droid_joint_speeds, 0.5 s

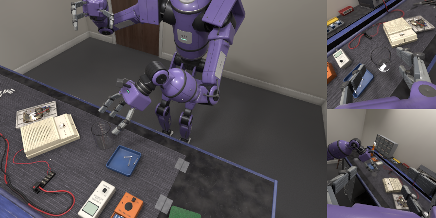R joints 21 62 48 136 -86 64 -8, 487 -258 340, 76 59 -26, 64 -75 16, 128. L joints 69 22 -12 97 -146 83 1, 733 -22 114, 59 -45 -67, -61 -80 0, 94. Torso joints 438. Camera 1107 347 681, -65 -28 -70, -44 90 5

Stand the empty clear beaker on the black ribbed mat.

[0.00, 0.00, 0.00, 0.00, 0.00, 0.00, 0.00, 0.00, -0.03, 0.05, 0.11, 0.25, 0.06, 0.08, 0.03, 0.13, 0.000]
